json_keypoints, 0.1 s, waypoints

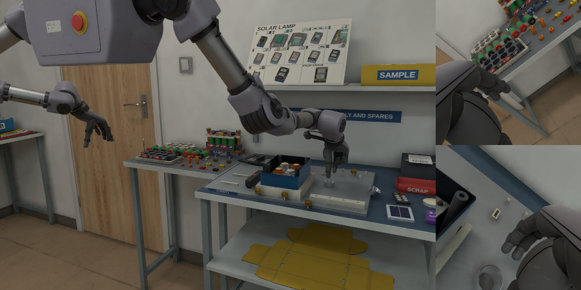R 580 -465 69, 0 1 -100, 100 1 0, 48, tips 15 16 124, 23 78 125, 5 79 125, -11 40 66, -27 38 59. L 275 359 178, 0 0 -100, -100 0 0, 96, tips 15 12 123, 26 -105 124, 5 -106 125, -16 -106 122, -40 -102 103. Base. Camera -596 -663 451, 85 47 -23, 48 -88 -3
{"right": {"points": [580.3, -465.7, 189.1, 546.2, -465.3, 69.2, 614.0, -464.8, 69.1], "thumb": [15.0, 15.6, 124.2], "index": [23.3, 78.1, 125.1], "middle": [5.0, 78.6, 124.8], "ring": [-11.3, 40.3, 65.9], "little": [-27.1, 37.7, 59.4]}, "left": {"points": [274.9, 359.1, 298.1, 217.0, 358.9, 178.0, 333.0, 358.9, 178.1], "thumb": [15.0, 12.0, 123.1], "index": [25.9, -105.4, 124.4], "middle": [5.0, -106.2, 125.3], "ring": [-16.1, -106.4, 121.7], "little": [-39.7, -102.0, 103.2]}, "base": [0.0, 0.0, 0.000]}

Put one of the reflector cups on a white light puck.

{"right": {"points": [579.1, -464.6, 183.0, 545.0, -464.1, 63.0, 613.1, -464.1, 62.9], "thumb": [15.0, 15.3, 124.2], "index": [23.6, 78.2, 125.0], "ring": [-11.4, 40.1, 65.7], "little": [-27.3, 37.6, 59.5]}, "left": {"points": [274.0, 359.8, 298.2, 216.0, 359.8, 178.2, 332.0, 359.8, 178.2], "thumb": [15.0, 11.9, 123.1]}, "base": [-0.8, 0.3, 0.000]}
